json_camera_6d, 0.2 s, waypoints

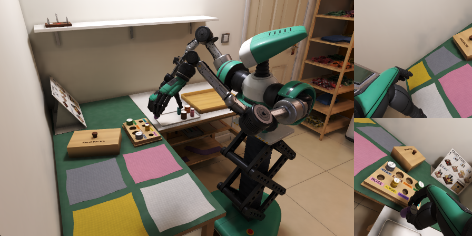R -134 -46 1586, 1 89 46, -93 17 -31, 18, tips 15 29 124, 24 60 125, 6 64 125, -10 43 56, -22 41 51. L -35 -36 1005, 0 89 46, 86 -24 45, 96, tips 15 12 123, 21 -106 124, 4 -106 125, -13 -107 122, -28 -104 102. Base. Camera 815, 0 -88 -47
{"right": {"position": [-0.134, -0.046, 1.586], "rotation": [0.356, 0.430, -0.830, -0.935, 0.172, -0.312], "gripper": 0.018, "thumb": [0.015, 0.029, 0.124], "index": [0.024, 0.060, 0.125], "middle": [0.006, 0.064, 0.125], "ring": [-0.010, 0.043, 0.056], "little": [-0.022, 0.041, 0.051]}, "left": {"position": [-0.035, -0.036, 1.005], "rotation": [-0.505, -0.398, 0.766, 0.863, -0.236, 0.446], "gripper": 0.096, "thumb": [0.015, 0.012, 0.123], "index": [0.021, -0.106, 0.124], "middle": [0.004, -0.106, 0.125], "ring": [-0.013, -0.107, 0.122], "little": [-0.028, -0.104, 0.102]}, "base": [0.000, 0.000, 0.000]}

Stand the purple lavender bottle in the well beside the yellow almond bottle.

{"right": {"position": [-0.161, -0.037, 1.568], "rotation": [0.356, 0.431, -0.829, -0.935, 0.165, -0.315], "gripper": 0.003, "thumb": [0.016, 0.048, 0.118], "index": [0.023, 0.052, 0.122], "middle": [0.006, 0.053, 0.121], "ring": [-0.011, 0.042, 0.056], "little": [-0.021, 0.041, 0.051]}, "left": {"position": [-0.035, -0.036, 1.005], "rotation": [-0.504, -0.399, 0.766, 0.863, -0.237, 0.445], "gripper": 0.096, "thumb": [0.015, 0.012, 0.123], "index": [0.021, -0.106, 0.124], "middle": [0.004, -0.106, 0.125], "ring": [-0.013, -0.107, 0.122], "little": [-0.028, -0.104, 0.102]}, "base": [0.000, 0.000, 0.000]}
